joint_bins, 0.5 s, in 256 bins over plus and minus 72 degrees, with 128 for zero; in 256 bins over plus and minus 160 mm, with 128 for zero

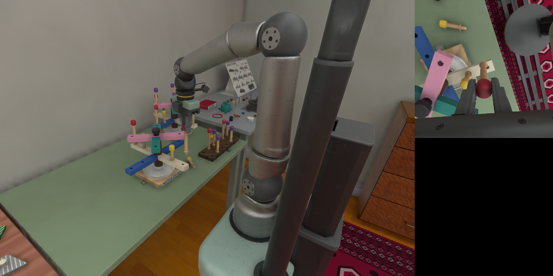R joints 24 -4 11 118 1 66 92, 385 -78 257, -1 0 -100, -96 26 1, 21. Torso joints 464. Base. Camera -98 526 618, 48 -75 -46, -83 -55 4

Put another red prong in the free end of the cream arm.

125 128 131 133 128 122 134 1 128 128 128 128
